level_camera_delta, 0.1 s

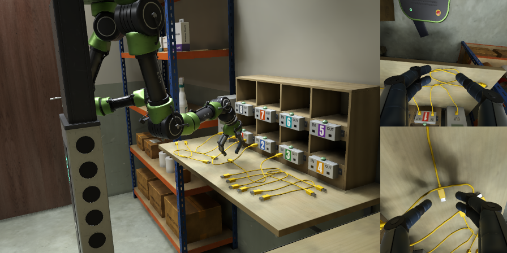R 164 486 1495, -10 99 13, -96 -5 -29, 45, tips 0 -32 145, 12 31 147, -12 31 147. L -155 425 1596, 25 96 11, -42 0 91, 46, tips 0 32 145, 12 -32 146, -12 -31 146. Base. Camera 1402, -1 23 97, 100 5 0

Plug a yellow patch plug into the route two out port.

R499502500500500500501t500500500i500500500m500500500 L500500500500500500501t500501500m500500500 B500500500
